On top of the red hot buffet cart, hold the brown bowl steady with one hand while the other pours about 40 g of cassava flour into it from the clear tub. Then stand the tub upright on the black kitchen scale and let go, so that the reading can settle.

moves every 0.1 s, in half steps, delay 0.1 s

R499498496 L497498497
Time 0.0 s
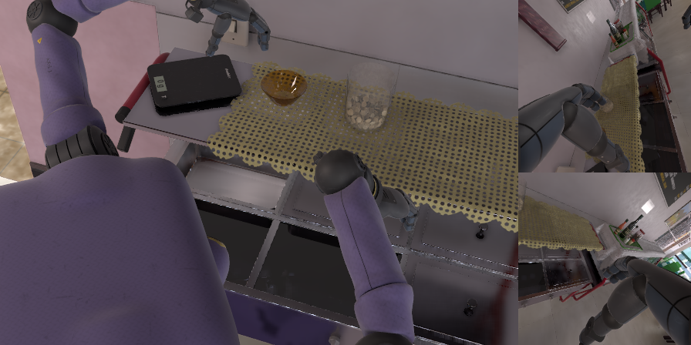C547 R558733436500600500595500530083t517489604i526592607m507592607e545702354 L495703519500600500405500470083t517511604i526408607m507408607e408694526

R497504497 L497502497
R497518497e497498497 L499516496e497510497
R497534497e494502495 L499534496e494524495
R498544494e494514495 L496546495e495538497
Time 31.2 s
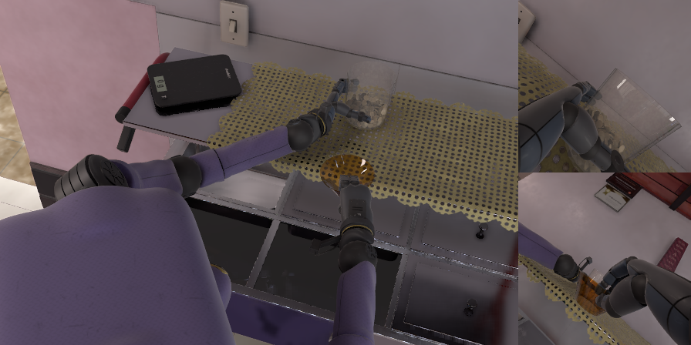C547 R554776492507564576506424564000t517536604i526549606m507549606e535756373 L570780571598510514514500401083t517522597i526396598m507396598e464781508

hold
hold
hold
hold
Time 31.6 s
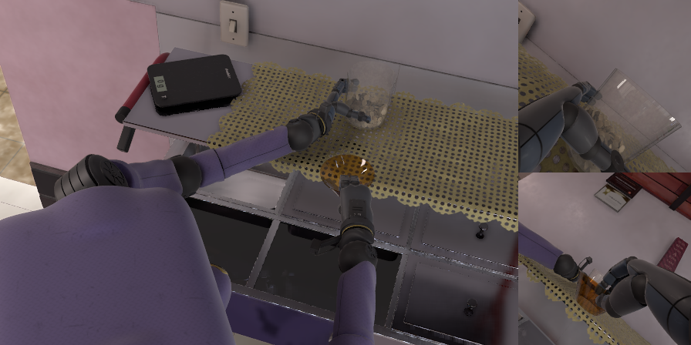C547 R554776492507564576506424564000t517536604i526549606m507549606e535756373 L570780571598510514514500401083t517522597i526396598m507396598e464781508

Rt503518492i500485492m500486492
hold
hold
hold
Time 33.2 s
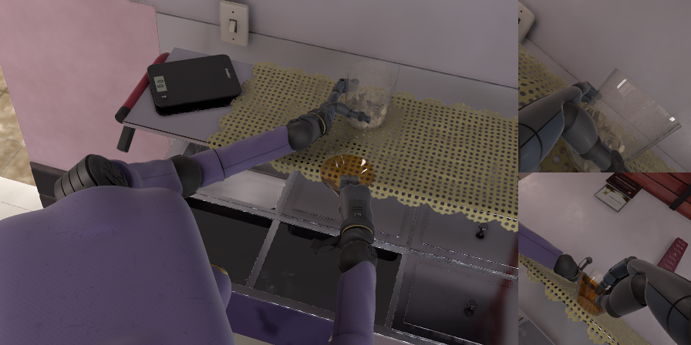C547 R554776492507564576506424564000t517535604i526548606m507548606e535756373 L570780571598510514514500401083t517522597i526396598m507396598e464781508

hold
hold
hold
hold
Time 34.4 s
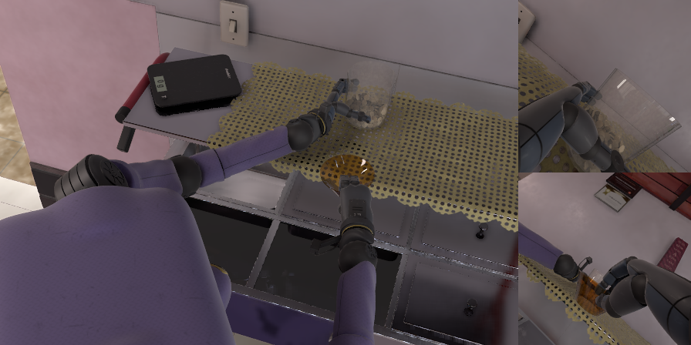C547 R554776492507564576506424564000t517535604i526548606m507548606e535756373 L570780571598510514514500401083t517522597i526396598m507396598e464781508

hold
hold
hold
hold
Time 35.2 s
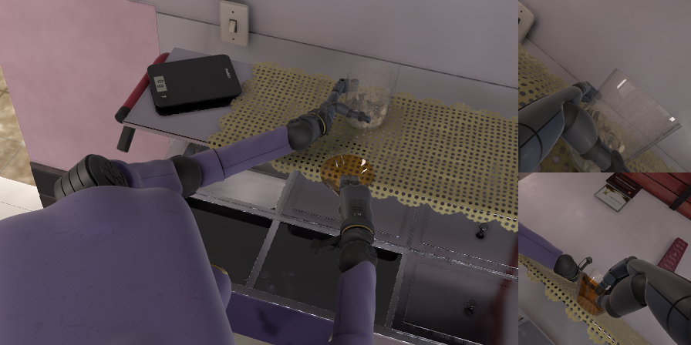C547 R554776492507564576506424564000t517535604i526548606m507548606e535756373 L570780571598510514514500401083t517522597i526396598m507396598e464781508

hold
hold
hold
hold
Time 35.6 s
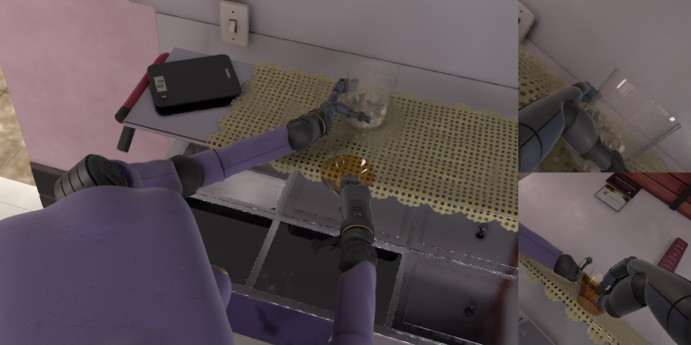C547 R554776492507564576506424564000t517535604i526548606m507548606e535756373 L570780571598510514514500401083t517522597i526396598m507396598e464781508

hold
hold
hold
hold
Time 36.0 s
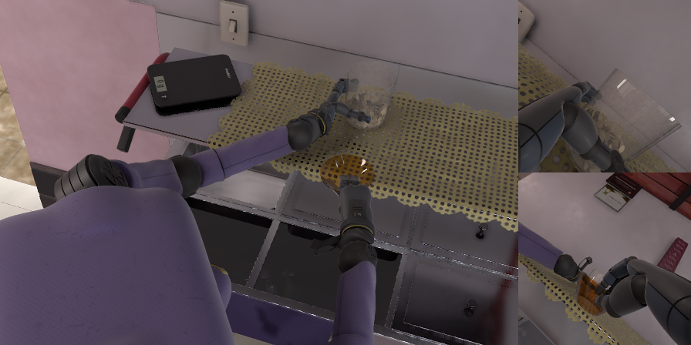C547 R554776492507564576506424564000t517535604i526548606m507548606e535756373 L570780571598510514514500401083t517522597i526396598m507396598e464781508

hold
hold
hold
hold
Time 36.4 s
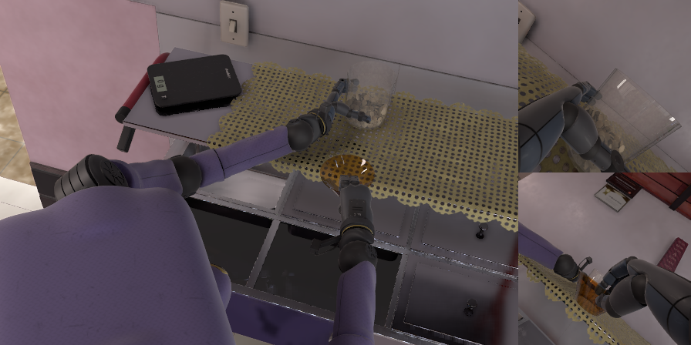C547 R554776492507564576506424564000t517535604i526548606m507548606e535756373 L570780571598510514514500401083t517522597i526396598m507396598e464781508

hold
hold
hold
hold
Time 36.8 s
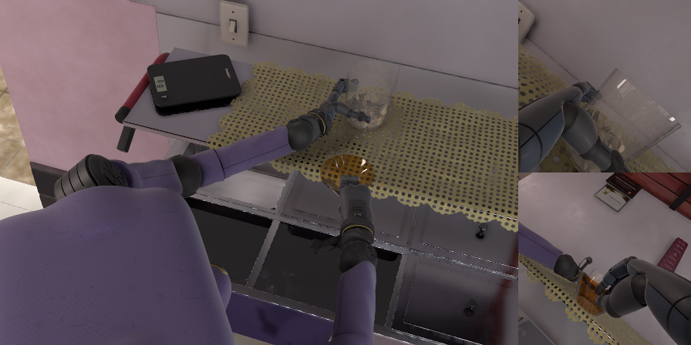C547 R554776492507564576506424564000t517535604i526548606m507548606e535756373 L570780571598510514514500401083t517522597i526396598m507396598e464781508

hold
hold
hold
hold
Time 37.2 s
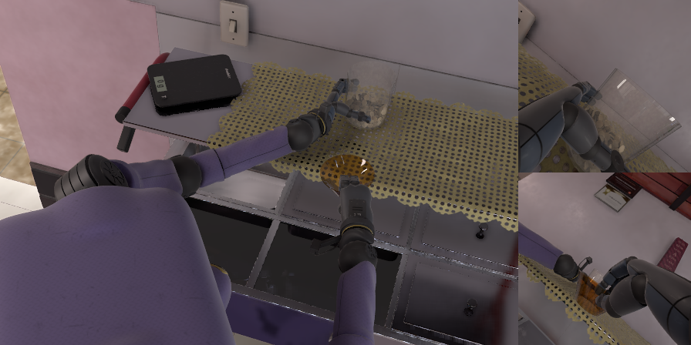C547 R554776492507564576506424564000t517535604i526548606m507548606e535756373 L570780571598510514514500401083t517522597i526396598m507396598e464781508

hold
hold
hold
Rt504518492i500486493m500486491
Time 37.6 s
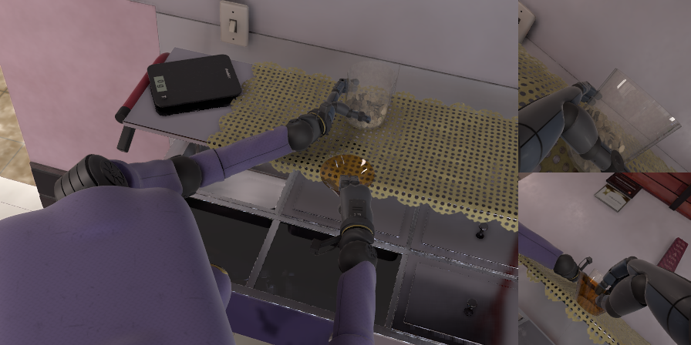C547 R554776492507564576506424564000t517535604i526548606m507548606e535756373 L570780571598510514514500401083t517522597i526396598m507396598e464781508

hold
hold
hold
hold
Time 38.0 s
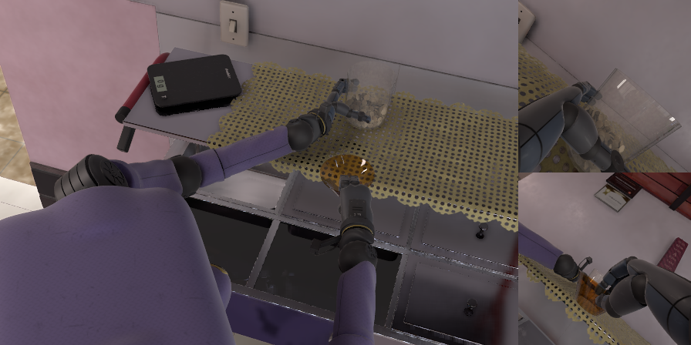C547 R554776492507564576506424564000t517535604i526548606m507548606e535756373 L570780571598510514514500401083t517522597i526396598m507396598e464781508

hold
hold
hold
hold
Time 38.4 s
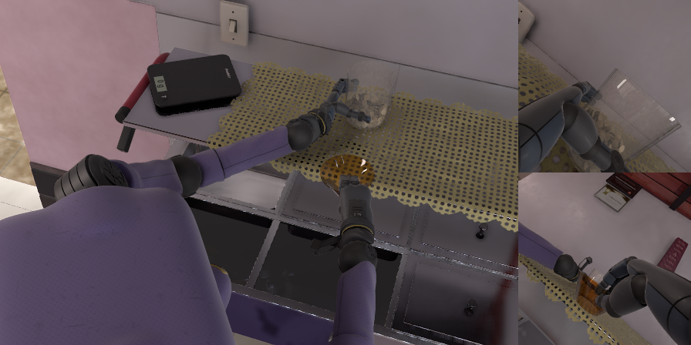C547 R554776492507564576506424564000t517535604i526548606m507548606e535756373 L570780571598510514514500401083t517522597i526396598m507396598e464781508

hold
hold
hold
hold
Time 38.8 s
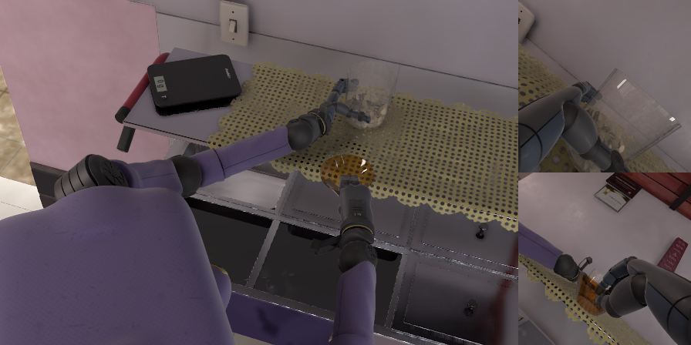C547 R554776492507564576506424564000t517535604i526548606m507548606e535756373 L570780571598510514514500401083t517522597i526396598m507396598e464781508

hold
hold
hold
hold
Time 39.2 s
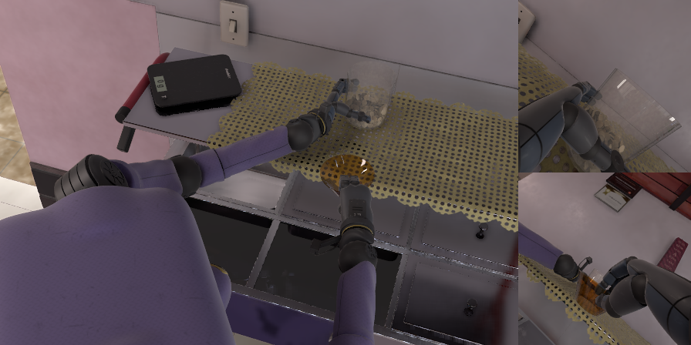C547 R554776492507564576506424564000t517535604i526548606m507548606e535756373 L570780571598510514514500401083t517522597i526396598m507396598e464781508

hold
hold
hold
hold
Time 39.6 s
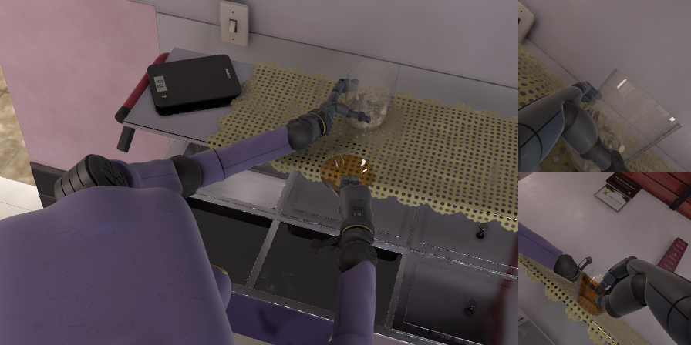C547 R554776492507564576506424564000t517535604i526548606m507548606e535756373 L570780571598510514514500401083t517522597i526396598m507396598e464781508

hold
hold
hold
hold
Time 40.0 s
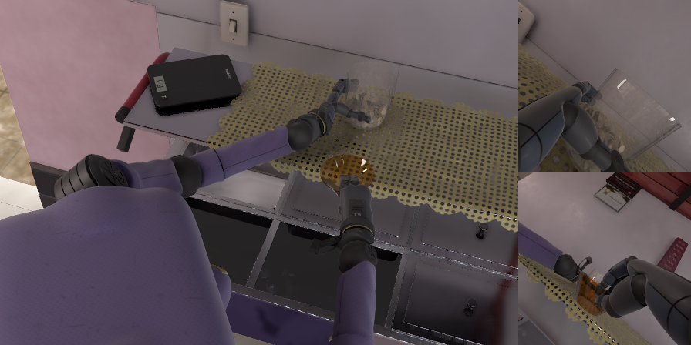C547 R554776492507564576506424564000t517535604i526548606m507548606e535756373 L570780571598510514514500401083t517522597i526396598m507396598e464781508

hold
hold
hold
hold
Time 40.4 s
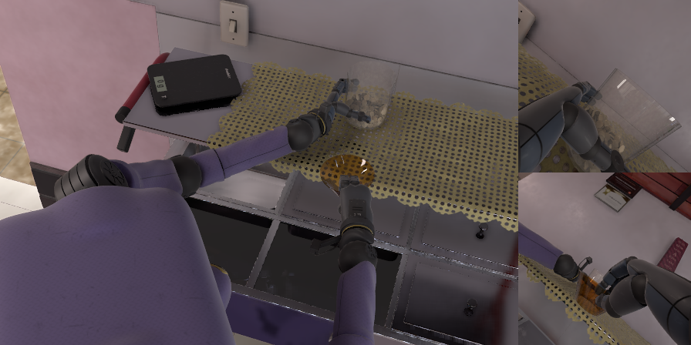C547 R554776492507564576506424564000t517535604i526548606m507548606e535756373 L570780571598510514514500401083t517522597i526396598m507396598e464781508

hold
hold
hold
hold
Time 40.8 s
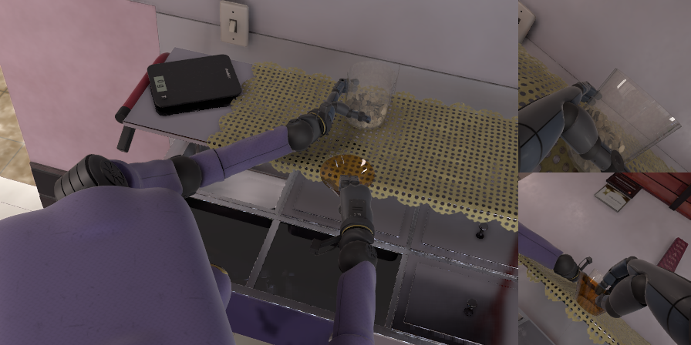C547 R554776492507564576506424564000t517535604i526548606m507548606e535756373 L570780571598510514514500401083t517522597i526396598m507396598e464781508

hold
hold
hold
hold
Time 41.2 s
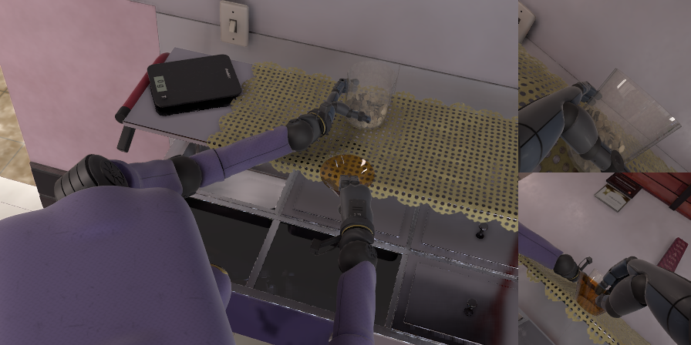C547 R554776492507564576506424564000t517535604i526548606m507548606e535756373 L570780571598510514514500401083t517522597i526396598m507396598e464781508

hold
hold
hold
L495494497t500501500i500499500m500498499
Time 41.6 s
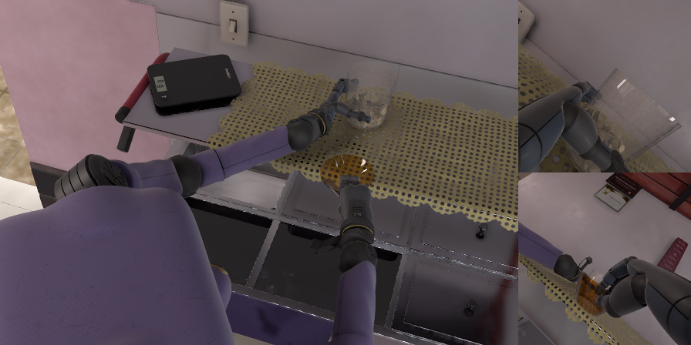C547 R554776492507564576506424564000t517535604i526548606m507548606e535756373 L570780571598510514514500401083t517522597i526396598m507396598e464781508

L493494498t500504498i500496498m500495498
Lt500507495i500493496m500493496
Li500494496m500494496
Lt500501499i500500501m500500501
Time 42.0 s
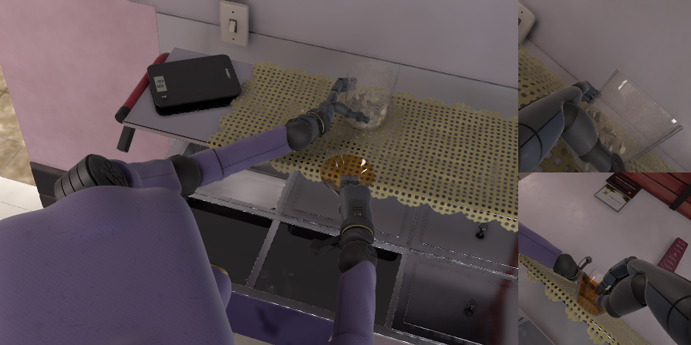C547 R554776493507564576506424564000t517535604i526548606m507548606e535756373 L570780571598510514514500401083t517525595i526393597m507393597e463781508

hold
Li500503502m500503502
L497496497
Lt500497503i500504503m500504503
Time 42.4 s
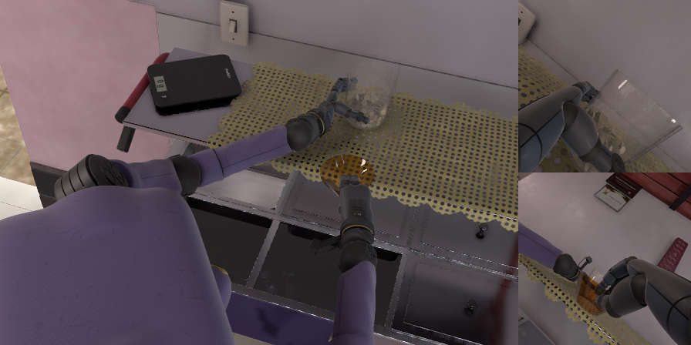C547 R554776492507564576506424564000t517535604i526548606m507548606e535756373 L570780571598510514514500401083t517527594i526393597m507393597e463781508

hold
Li500503502m500503502
hold
Lt500498501i500505502m500503501
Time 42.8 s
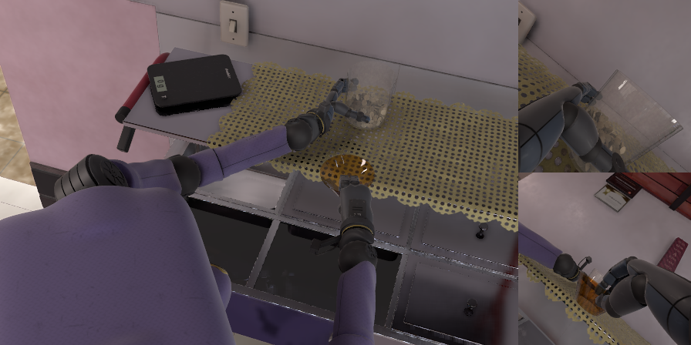C547 R554776492507564576506424564000t517535604i526548606m507548606e535756373 L570780571598510514514500401083t517524597i526396600m507396600e463781508

Lt500499500i500503502m500503502
Lt500497502
Li500502501
Lt500491504i500508502m500504501
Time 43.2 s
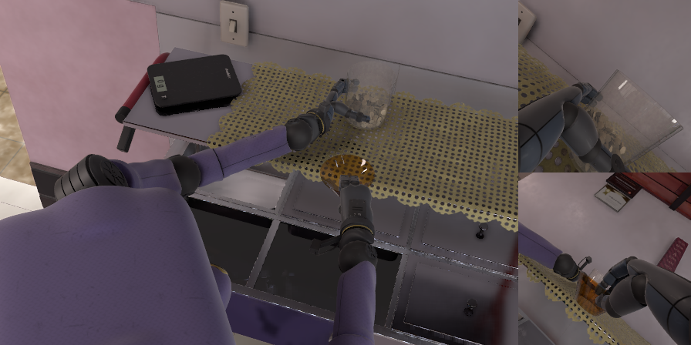C547 R554776492507564576506424564000t517535604i526548606m507548606e535756373 L570780571598510514514500401083t517522598i526399601m507399601e463781508

Lt500499501i500501500m500501500
Lt500496502i500504502m500502501
L497496497t500497502i500504502m500501501
Lt500495502i500506502m500502501
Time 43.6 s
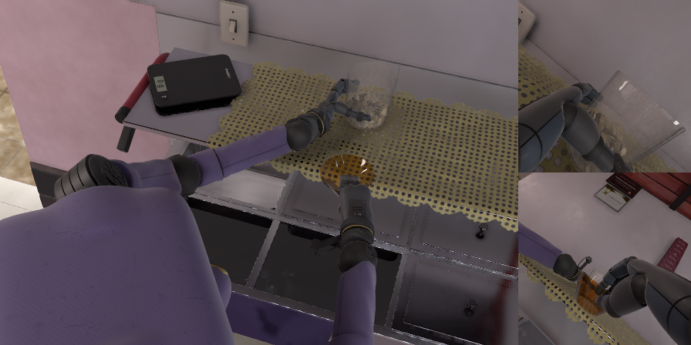C547 R554776493507564576506424564000t517535604i526548606m507548606e535756373 L569780571598510514514500401083t517518600i526402602m507402602e463781508

Lt500494502i500506502m500503501
L498494499t500494502i500506502m500503501
Lt500494502i500507502
Lt501492503i500508503m500504502
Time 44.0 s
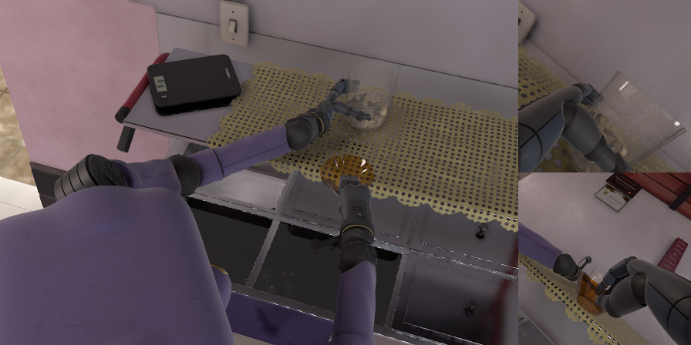C547 R554776492507564576506424564000t517535604i526548606m507548606e535756373 L569780571598510514514500401083t516515601i526403603m507403603e463781508

Lt501491503i500508503
Ri500487494 Lt501489503i500510503m500505502
Lm500505502
Lt501494502i500507502m500504501
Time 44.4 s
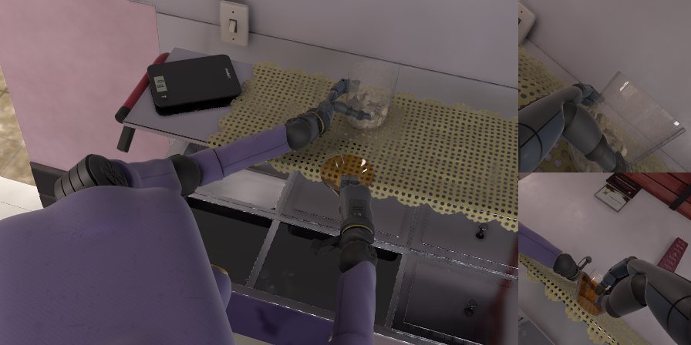C547 R554776493507564576506424564000t517535604i526548606m507548606e535756373 L569780572598510514514500401083t516514602i526404604m507404604e463781508

Lt501497501i500506502m500503501
Lt501499500i500504501
Lt501500500i500503501m500502501
hold
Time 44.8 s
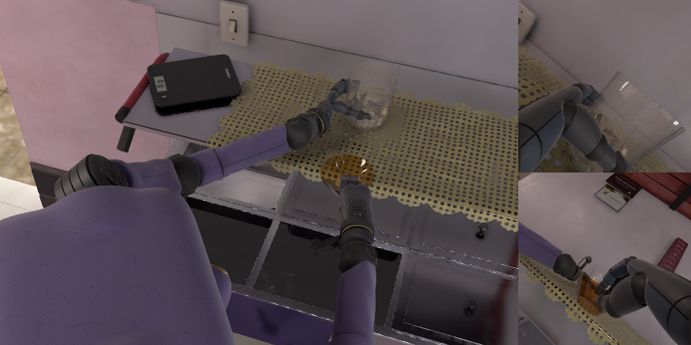C547 R554776493507564576506424564000t517535604i526548606m507548606e535756373 L569780572598510514514500401083t517514602i526404604m507404604e463781508

Lt500501500i500502501
hold
Lm500501500
Li500501500
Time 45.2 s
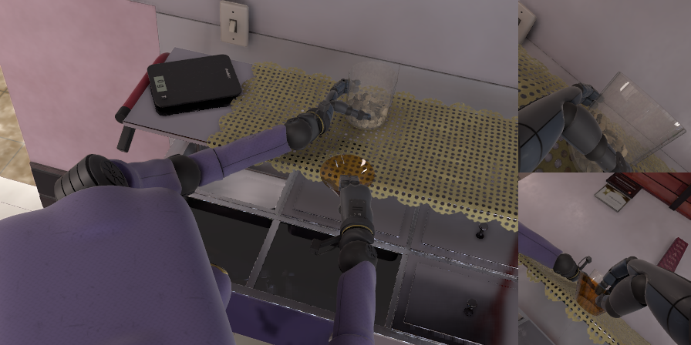C547 R554776493507564576506424564000t517535604i526548606m507548606e535756373 L569780572598510514514500401083t516516602i526404605m507404605e463781508

hold
hold
Li500501500
Lt500501500i500499500m500499500
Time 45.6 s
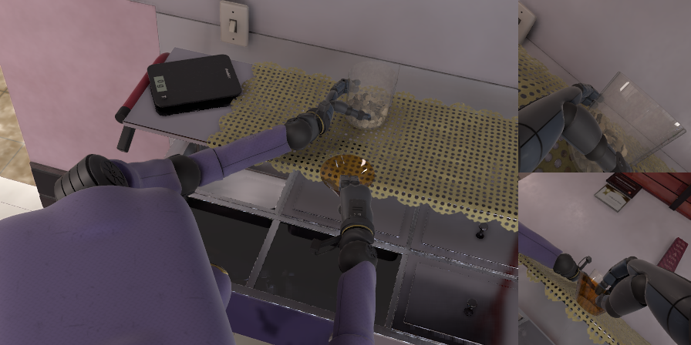C547 R554776493507564576506424564000t517535604i526548606m507548606e535756373 L569780572598510514514500401083t516516602i526403604m507403604e463781508

Lt500503498i500497498m500497498
Lt500505497i500495497m500495497
Lt501509493i500490493m500491494
Lt500507495i500493495m500493495
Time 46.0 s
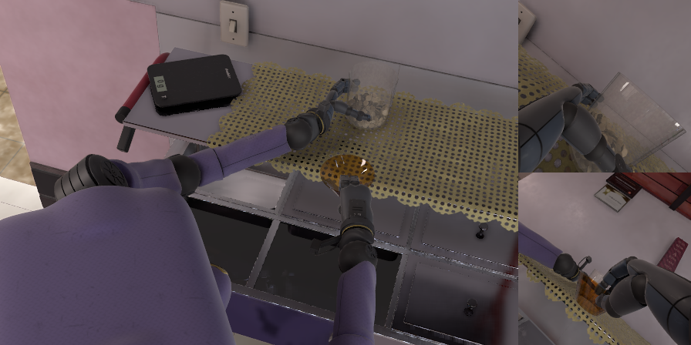C547 R554776492507564576506424564000t517535604i526548606m507548606e535756373 L569780571598510514514500401083t516520600i526400602m507400602e463781508

Lt498503497
Lt500500499
hold
hold
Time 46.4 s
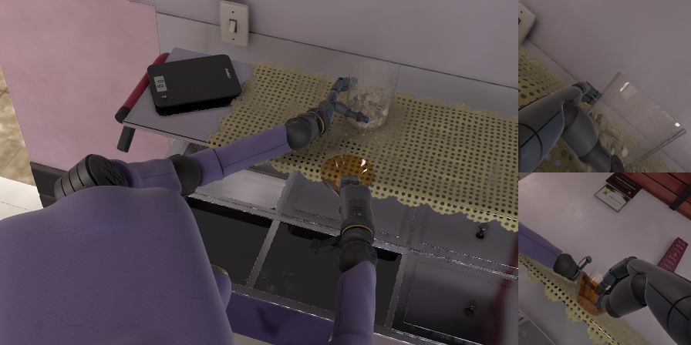C547 R554776493507564576506424564000t517535604i526548606m507548606e535756373 L569780572598510514514500401083t516525596i526394598m507394598e463781508

L498494494502496499500
L498494492502490499500
L499496490500482500500
L502496491500476500500
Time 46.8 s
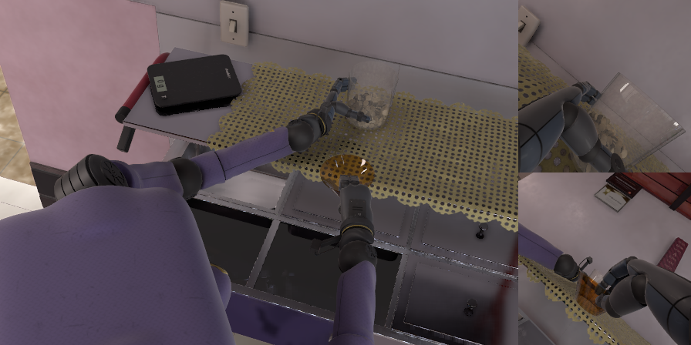C547 R554776493507564576506424564000t517535604i526548606m507548606e535756373 L569780571598510517517500401083t517525595i526394598m507394598e464782507

L503496491500474500500
L503496491500474500500t500498502i500503502m500503502
L502496491500480500500t500498501i500503501m500502501
L500494492502486499500t500499501i500502502m500502502
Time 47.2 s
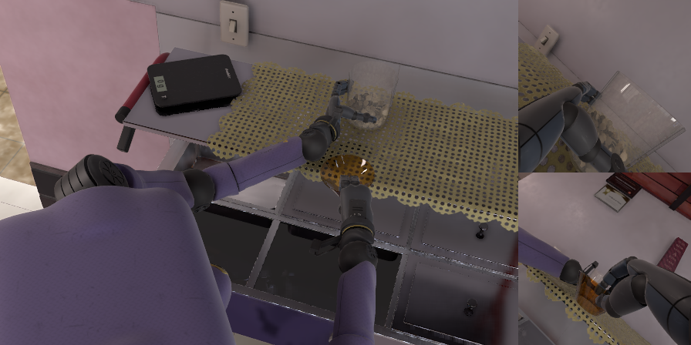C547 R554776492507564576506424564000t517535604i526548606m507548606e535756373 L570780571593510536537500407083t517524596i526395599m507395599e471784501

Lt500498501i500503501m500502500
Lt500492504i500508502m500504501
L497496497t500500501i500502500m500501500
Lt500497501i500504502m500502501
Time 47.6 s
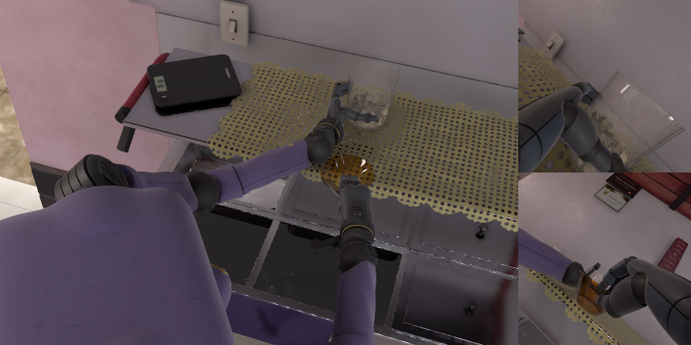C547 R554776493507564576506424564000t517535604i526548606m507548606e535756373 L570780570591510541541500409083t517520598i526399600m507399600e474783499

Lt500503499i500499501m500499501
Lt500499501i500499500m500498500
Lt500492504i500505502m500501501
Lt500499501i500500501m500499500
